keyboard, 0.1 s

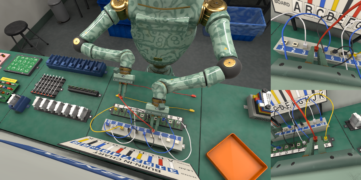R -137 678 375, -20 59 -79, -97 1 25, 13. L 29 709 194, -21 58 -79, -97 -1 25, 13. Base. Camera 818, -8 86 51, 100 9 0

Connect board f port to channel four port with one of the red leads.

R> x13 L> a1 f1 s4 x13
